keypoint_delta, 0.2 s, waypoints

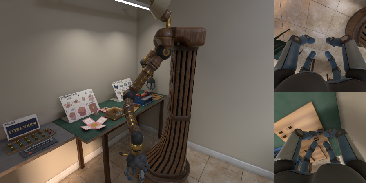R 224 734 2499, 0 100 0, 97 0 -25, 38, tips 0 -29 179, 29 0 179, 0 29 179, -29 0 178. L -1 829 814, 0 100 0, -44 0 90, 59, tips 0 40 179, 39 0 179, 0 -39 179, -39 0 179. Base. Camera 826, 0 30 95, 100 0 0

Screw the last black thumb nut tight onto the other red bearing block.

R501514498495500502504500500i500499499m501500500r500500499 L500500500498500504502500496t500500500i501500500m500500500r500500500 B500500500
